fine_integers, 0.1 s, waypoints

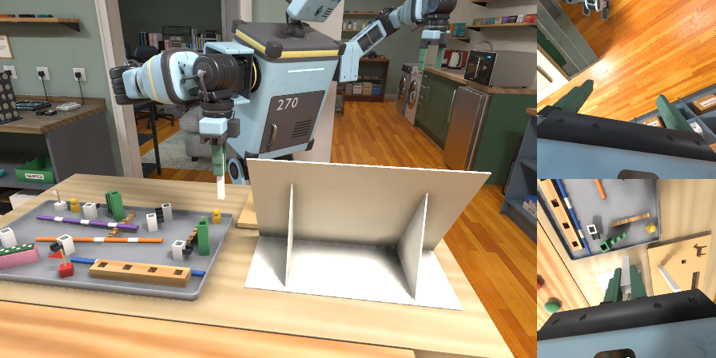R 396 -504 1056, 0 -1 -100, -69 72 -1, 13. L 347 430 1230, 0 0 -100, 0 100 0, 110. Base. Camera 1022 -858 1339, -72 57 -40, 62 79 1
39640,-50413,105581,11764,-29114,177,1328,34660,43009,122996,13,-31404,8,11000,0,0,0

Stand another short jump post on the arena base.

37553,-47455,105545,11776,-29090,-11,28,34736,42925,122908,1,-31417,0,11000,16,7,0
